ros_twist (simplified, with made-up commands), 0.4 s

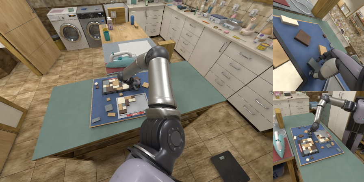R 374 -485 24, 0 0 -100, -55 -84 0, 23, tips 13 14 105, 12 64 105, 6 37 62, -8 34 55. Base. Head -57 52. Camera 92 -65 633, 34 -51 -79, -84 -55 0

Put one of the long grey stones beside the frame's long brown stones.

twist: {linear: {x: 0.000, y: 0.000, z: 0.000}, angular: {x: 0.00, y: 0.00, z: 0.00}}
gripper: {position: 0.004}
thumb: {thumb_x: 0.003, thumb_y: 0.040, thumb_z: -0.007}
index: {index_x: 0.005, index_y: -0.038, index_z: -0.007}
middle: {middle_x: 0.000, middle_y: 0.002, middle_z: -0.007}
ring: {ring_x: 0.000, ring_y: 0.000, ring_z: -0.006}
cmd_vel: {linear: {x: 0.000, y: 0.000}, angular: {z: 0.000}}
head: {pan: 0.00, tilt: 0.00}
